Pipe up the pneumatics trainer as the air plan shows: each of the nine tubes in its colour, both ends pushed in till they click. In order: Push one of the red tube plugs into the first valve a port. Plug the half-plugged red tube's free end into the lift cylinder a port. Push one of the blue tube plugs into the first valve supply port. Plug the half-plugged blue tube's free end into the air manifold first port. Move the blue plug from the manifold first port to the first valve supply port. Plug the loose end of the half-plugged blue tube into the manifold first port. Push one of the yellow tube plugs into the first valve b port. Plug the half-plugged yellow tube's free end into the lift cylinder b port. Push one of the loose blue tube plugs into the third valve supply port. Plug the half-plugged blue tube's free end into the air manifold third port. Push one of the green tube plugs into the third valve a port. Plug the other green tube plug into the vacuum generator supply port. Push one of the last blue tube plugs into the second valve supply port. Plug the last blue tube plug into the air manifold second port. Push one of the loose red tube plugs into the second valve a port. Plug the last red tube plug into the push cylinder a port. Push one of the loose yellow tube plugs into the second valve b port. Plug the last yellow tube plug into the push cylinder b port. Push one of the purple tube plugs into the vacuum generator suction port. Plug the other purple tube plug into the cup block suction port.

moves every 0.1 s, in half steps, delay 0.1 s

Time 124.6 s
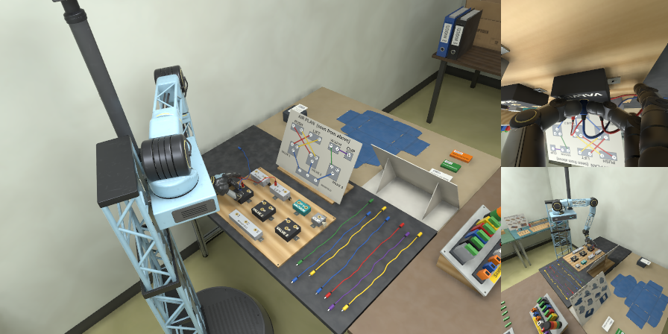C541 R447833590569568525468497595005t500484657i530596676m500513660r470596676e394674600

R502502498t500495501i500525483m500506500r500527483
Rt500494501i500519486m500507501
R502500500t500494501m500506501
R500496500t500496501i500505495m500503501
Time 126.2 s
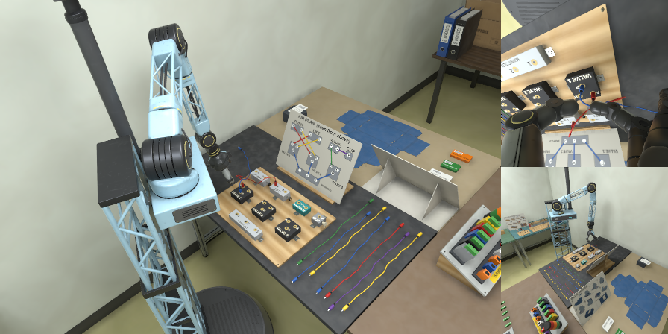C541 R437810591525597498471510595017t500478658i530625657m500519660r470624657e404630592

R489486516481506537500e471506501
R494488544485516536500e491516506
R496488583494530533500e518522510
R507494611499540535500
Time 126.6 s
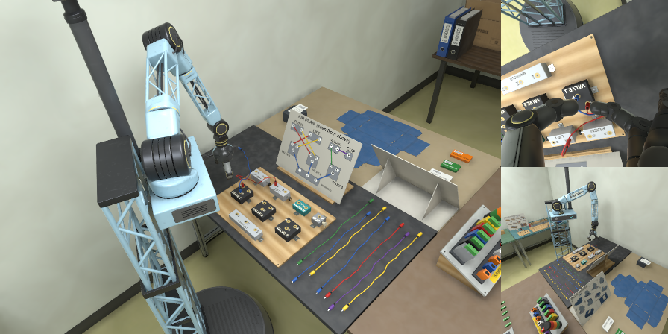C541 R434806601496599486478513597017t500478658i530625657m500519660r470624657e401630592

R517502623505544536500
R527506625509546538500
R528504628512548541500
R526504627516552542500e642546501
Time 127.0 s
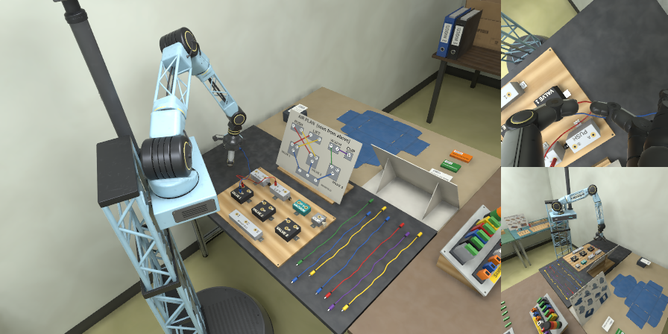C541 R437807626468595496507507600017t500478658i530625657m500519660r470624657e420639595

R529506626519556540500
R529512624521556537500
R525520621526556534500
R522534618529554528500
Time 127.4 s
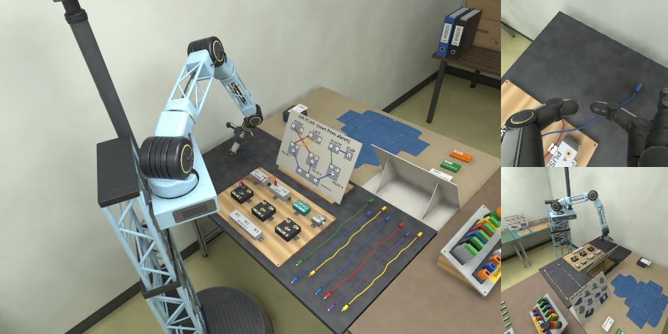C541 R442809653449583523542501591017t500478658i530625657m500519660r470625657e443650594

R525546615528552522500
R522562608528548514500
R517576599527544509500
R512588586522538504500
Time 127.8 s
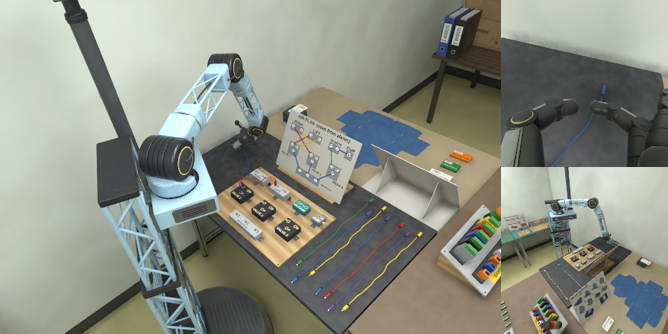C541 R445818674451571550567494574017t500478658i530625657m500519660r470625657e454663593

R512590574518534501500
R505582556515526499500
R503570539511520498500
R500550522507512497500
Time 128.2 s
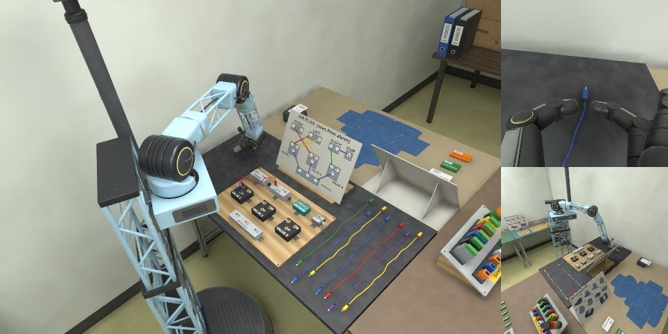C541 R447835688461565566580488559017t500478658i530625657m500519660r470625657e459686592

R498534512
R499518504502504498500
hold
hold
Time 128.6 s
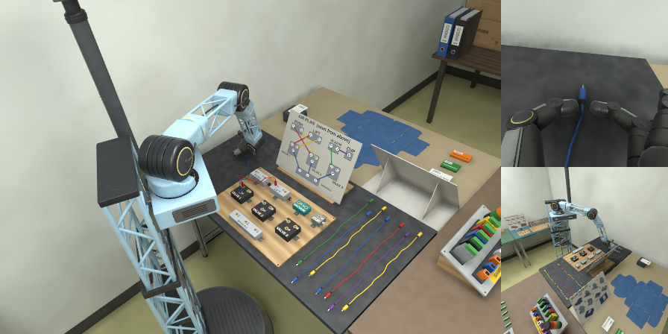C541 R447841691464563569582486555017t500478658i530625657m500519660r470625657e458695591

R500502498
hold
hold
hold
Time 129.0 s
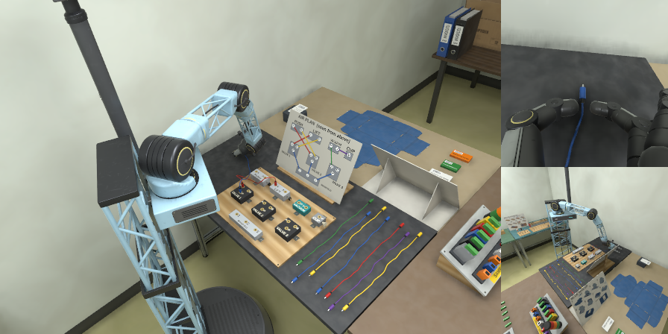C541 R447841690465563569582486555017t500478658i530625657m500519660r470625657e458695591

R498498502
R495500505
R492500509500500498500
R492502509
R494500509
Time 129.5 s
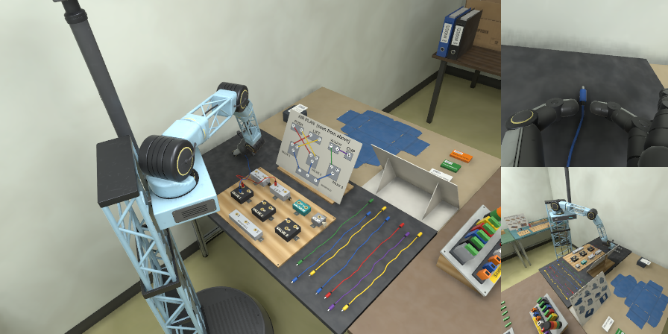C541 R446841692465564569582486555017t500478658i530625657m500519660r470625657e457696591

R495500507
R495500507
R493502507
R493504507
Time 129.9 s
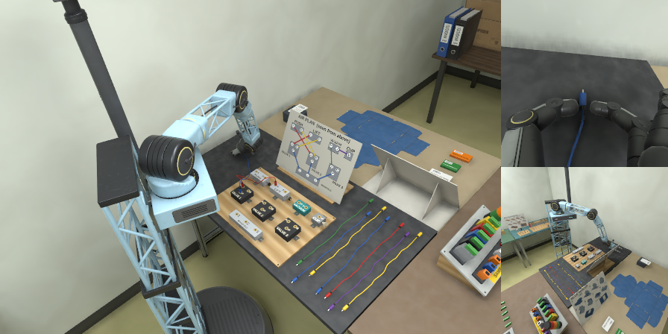C541 R445842694465564569582485555017t500478658i530625657m500519660r470625657e455697592

R495506507
R497508504
R500510502
R500510500
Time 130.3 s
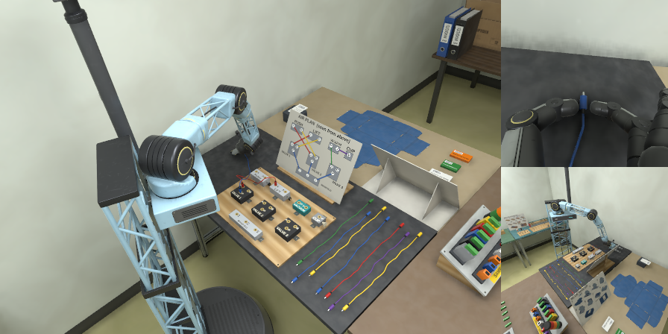C541 R444843695465564569582486555017t500478658i530625657m500519660r470625657e455698592

R500510500
R500500500
hold
hold
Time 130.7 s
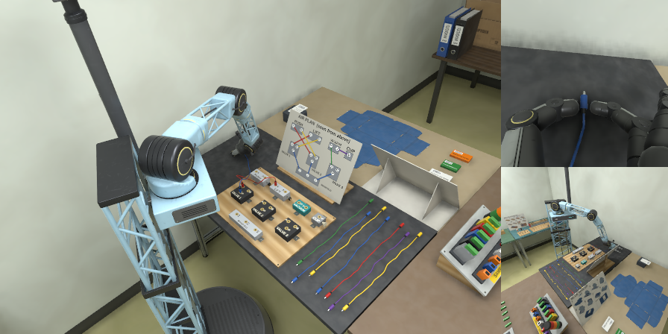C541 R444844695465564569582486555016t500479657i530625657m500519660r470625657e454700592

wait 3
Rt500500501m500499500
Rt500504500m500495500
hold
Rt500504500m500495500
Rt500504500m500495500
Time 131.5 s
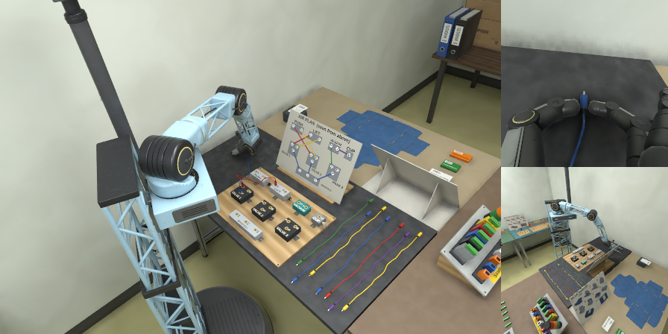C541 R444844695465564569582486555011t500481658i530625657m500515660r470625657e454700592

Rm500495500
Rt500499500m500499500
Rt500503498i500497502m500493496r500497502
Rt500508495i500493506m500486491r500493506
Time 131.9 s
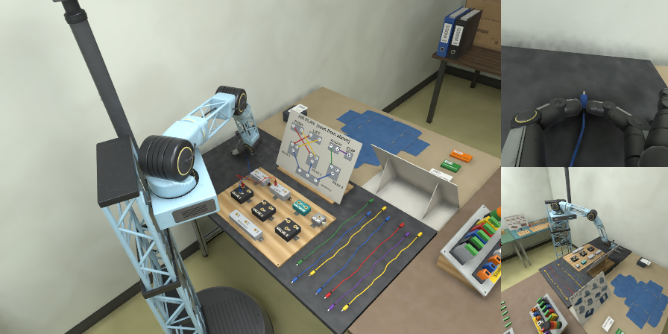C541 R444844695465564569582486555005t500483658i530625657m500512661r470625657e454700592

Rt500512492i500493506m500481487r500492506
R500498498t500509494i500492506m500485490r500492506
R500490498500498500500t500511494i500492506m500483490r500492506
R498482500t500512493i500492506m500481488r500492506
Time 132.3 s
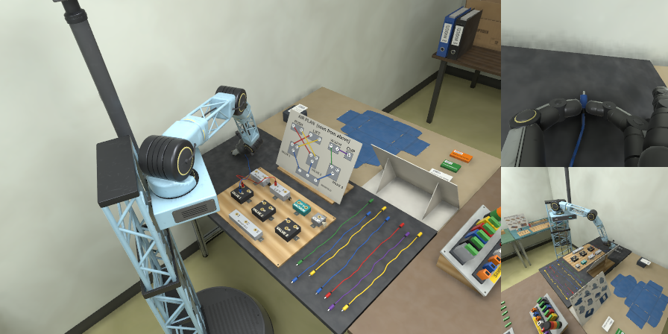C541 R444844695465564569582485555005t500483658i530617663m500512660r470619661e455699592

R500462498498494498500t500513493i500492505m500479487r500492505
R501444494499486494500t500510494i500492505m500483490r500492505
R504422480502474490500t500508496i500492505m500487493r500492505
R502412458502462488500t500509495i500492505m500485491r500492504
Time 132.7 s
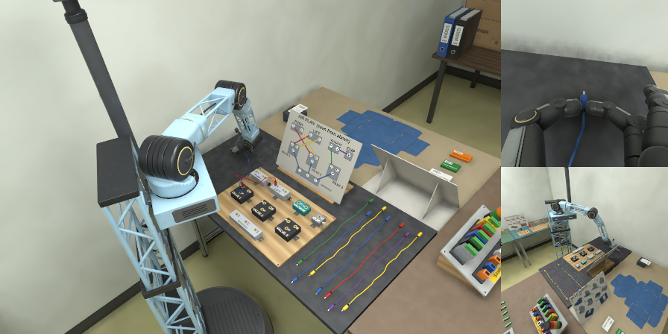C541 R444835694463565566577482561005t500484658i530606671m500512660r470608669e455687593

R503400442505454485500t500511494i500492504m500483490r500492504
R504400429509448483500t500512493i500495502m500481488r500494504
R503412419513442484500t500513492i500497501m500479487r500496503
R503430409517438485500i500497501m500479486r500495503
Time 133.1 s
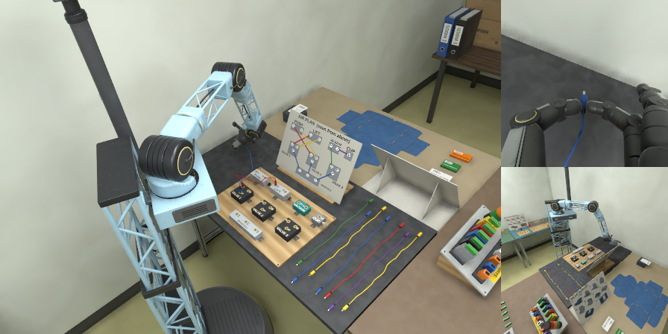C541 R444818683453566558556472578005t500484658i530597675m500512661r470600673e456670593

R503448401523438484500
R502460396527440485500
R502472394530440483500
R502478394532442484500
